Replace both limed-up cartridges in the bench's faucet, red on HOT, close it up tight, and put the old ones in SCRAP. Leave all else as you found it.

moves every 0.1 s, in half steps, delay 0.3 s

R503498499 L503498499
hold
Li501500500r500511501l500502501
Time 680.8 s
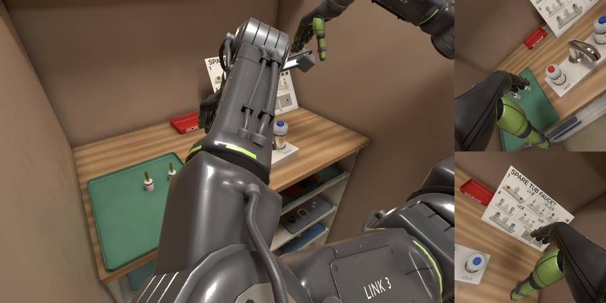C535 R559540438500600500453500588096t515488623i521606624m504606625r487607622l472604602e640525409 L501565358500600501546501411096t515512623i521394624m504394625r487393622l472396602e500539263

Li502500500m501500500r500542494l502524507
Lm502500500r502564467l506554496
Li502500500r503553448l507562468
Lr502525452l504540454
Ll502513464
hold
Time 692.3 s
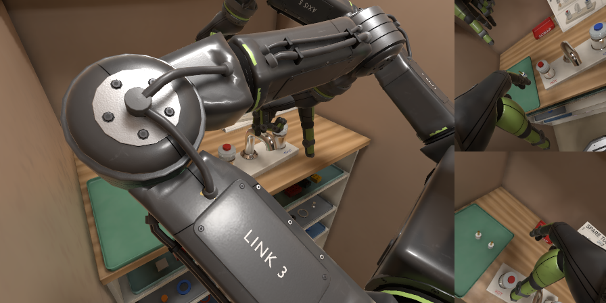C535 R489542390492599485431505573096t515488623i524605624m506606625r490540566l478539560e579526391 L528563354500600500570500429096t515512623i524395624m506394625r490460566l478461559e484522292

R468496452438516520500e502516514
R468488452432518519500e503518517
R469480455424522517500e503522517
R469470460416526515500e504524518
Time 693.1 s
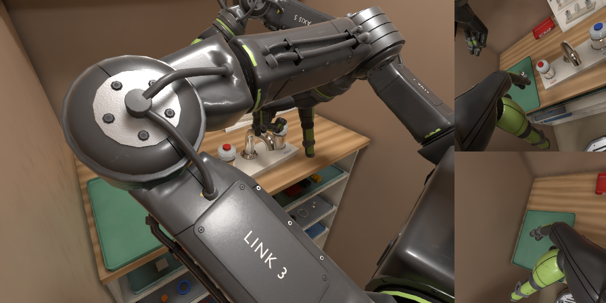C535 R473538368457544421442553562096t515488623i524605624m506606625r490540566l478539560e581533397 L528563354500600500570500429096t515512623i524395624m506394625r490460566l478461559e484522292

R478446529402530504500e509524518
R485442529429528516500e512516515
R495438522448526523500e514508512
R503438524452524525500e515508510
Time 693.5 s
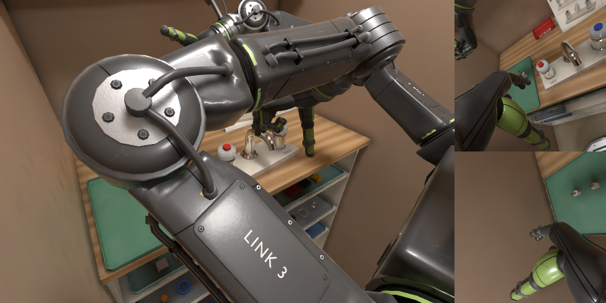C535 R466524368437478425450585517096t515488623i524605624m506606625r490540566l478539560e582538400 L528563354500600500570500429096t515512623i524395624m506394625r490460566l478461559e484522292

R510442530451524526500
R518448536451526526500
R526454542449524526500
R534460549446524526500
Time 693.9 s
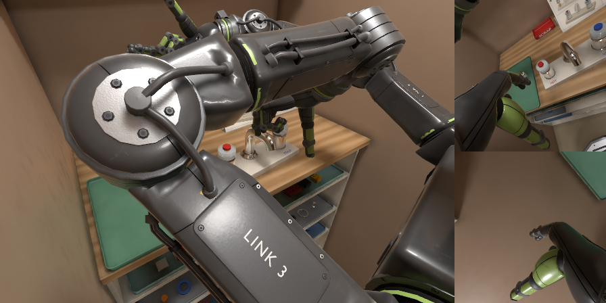C535 R464510376432440459439578487096t515488623i524605624m506606625r490540566l478539560e585540403 L528563354500600500570500429096t515512623i524395624m506394625r490460566l478461559e484522292

R540468554446524526500
R547478553446522526500e515508510
R554482557442522526500e516504508
R567474563419514531500e516506508
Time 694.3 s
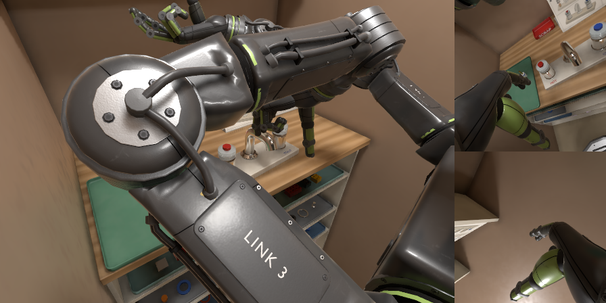C535 R469499387441419500422556473096t515488623i524605624m506606625r490540566l478539560e589542405 L528563354500600500570500429096t515512623i524395624m506394625r490460566l478461559e484522292

R576476570394502536500e517512511
R580490568383496535500e517514511
R570508556385488531500e517516511
R554518539391480530500e518512509
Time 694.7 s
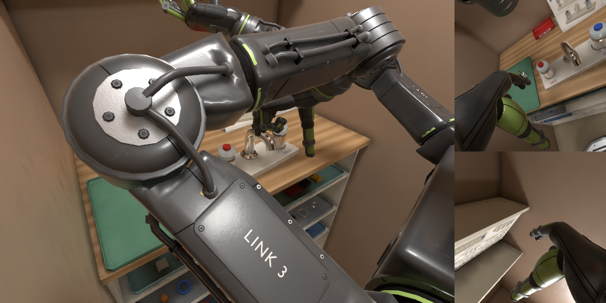C535 R481495403461422549409523465096t515488623i524605624m506606625r490540566l478539560e593543407 L528563354500600500570500429096t515512623i524395624m506394625r490460566l478461559e484522292

R545520521396476528500
R540522505402476524500
R535556515405486514500e520518510
R531612540409502498500e534518513
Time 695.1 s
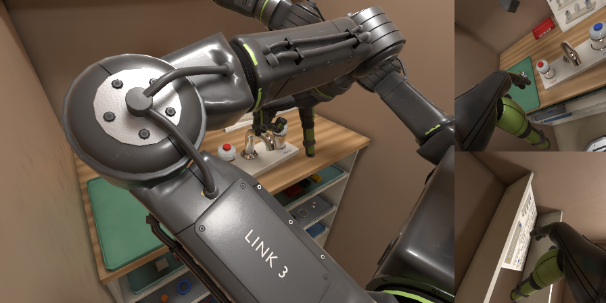C535 R497498417466479592414467461096t515488623i524605624m506606625r490540566l478539560e597546410 L528563354500600500570500429096t515512623i524395624m506394625r490460566l478461559e484522292

R534646549414514488500e540522514
R542650541419520483500e539522511
R549636527426522482500e534520508
R552620513434524484500e532520507
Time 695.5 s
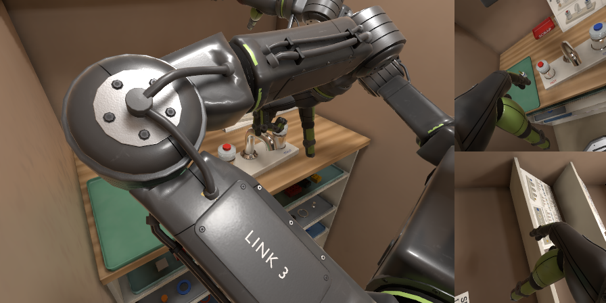C535 R504515422457541580422438490096t515488623i524605624m506606625r490540566l478539560e603550413 L528563354500600500570500429096t515512623i524395624m506394625r490460566l478461559e484522292

R553604502440526485500e529516506
R551592497447526484500e529512504
R548578493454522485500e521510502
R547566491460520486500e521512502
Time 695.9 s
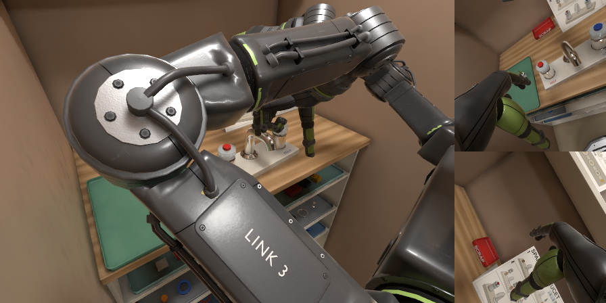C535 R515548429475584549418455535096t515488623i524605624m506606625r490540566l478539560e611556415 L528563355500600500570500429096t515512623i524395624m506394625r490460566l478461559e484522292

R541552490466520487500e517510502
R533540488474516489500e511508501
R528532489480512490500e509504500
R520522492486510493500e509502500
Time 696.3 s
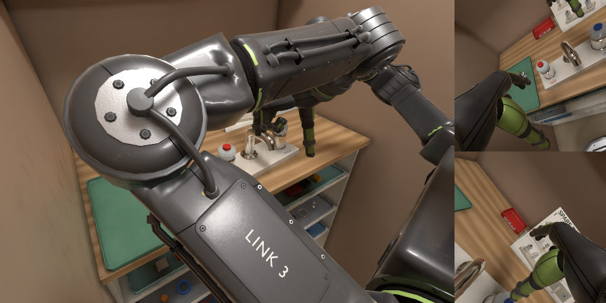C535 R527567427491598518423482561096t515488623i524605624m506606625r490540566l478539560e618559416 L528563355500600500570500429096t515512623i524395624m506394625r490460566l478461559e484522292

R512510495491506495500
R505502496496502498500
R502498496
R500498496500500500500
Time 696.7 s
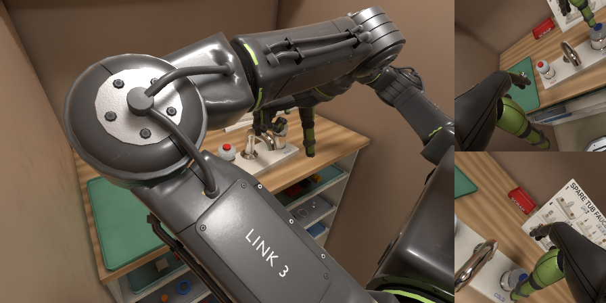C535 R533575425499600502429498571096t515488623i524605624m506606625r490540566l478539560e620560416 L528563355500600500570500429096t515512623i524395624m506394625r490460566l478461559e484522292

hold
R499496497
hold
hold
R500494496
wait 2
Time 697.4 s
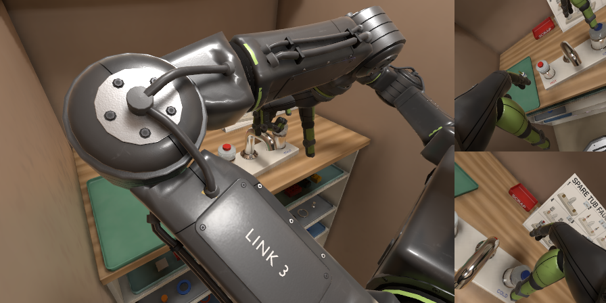C535 R534576424500600500430500571096t515488623i524605624m506606625r490540566l478539560e620560416 L528563355500600500570500429096t515512623i524395624m506394625r490460566l478461559e484522292

hold
R504498500t500509501i500488501m500491500 L488506514t500491501i500512501m500509500e501498498
R510500503t500512501i500485501m500488500 L473514536t500488501i500515501m500512500e501498498
R516504508t500512501i500487500m500488500 L460522556t500488501i500513500m500512500e497510510
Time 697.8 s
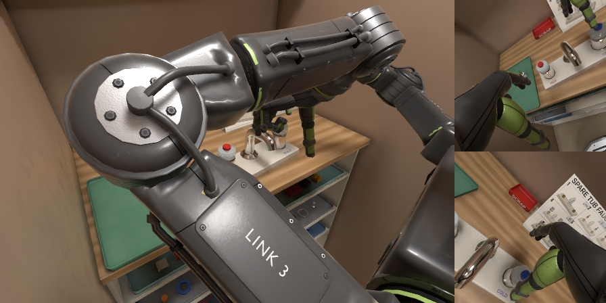C535 R534576424500600500430500571096t515488623i524605624m506606625r490540566l478539560e620560416 L528563355500600500570500429096t515512623i524395624m506394625r490460566l478461559e484522292

R520508513t500507500i500496500m500489500 L449528573t500493500i500504500m500511500
R528512516t500506500i500497500m500495500 L444532579t500494500i500503500m500505500
R531516518t500502500i500499500m501500500 L443532581501500498500t500498500i500501500m501500500
R529522515t500508501i500494500m500498500r500500499l501500499 L444530579t500491501i500506500m500502500r500500499l501500499
